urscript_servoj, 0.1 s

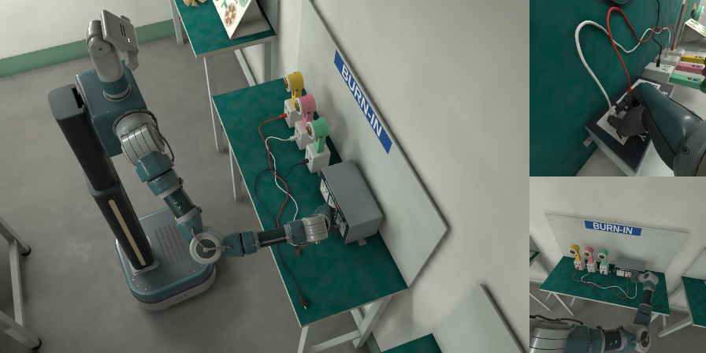R joints 14 53 2 74 82 -69 -132, 558 -482 855, 70 -23 -68, -2 94 -33, 0, tips 22 37 123, 16 57 126, 6 45 63, -10 43 56, -22 42 51. Torso joints 711. Base. Camera 20 -1095 2396, 22 49 -84, 91 -42 0
servoj([0.2433, 0.9164, 0.0410, 1.2914, 1.4376, -1.2051, -2.2994])
rq_move(255)
set_thumb([0.022, 0.037, 0.123])
set_index([0.016, 0.057, 0.126])
set_middle([0.006, 0.045, 0.063])
set_ring([-0.010, 0.043, 0.056])
set_little([-0.022, 0.042, 0.051])
set_torso([0.711])
set_base([0.000, 0.000, 0.0000])

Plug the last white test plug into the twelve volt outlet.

servoj([0.1797, 0.9119, 0.0778, 1.3541, 1.4136, -1.1404, -2.2303])
set_thumb([0.019, 0.067, 0.108])
set_index([0.023, 0.022, 0.106])
set_ring([-0.010, 0.042, 0.056])
set_base([0.000, 0.000, 0.0008])
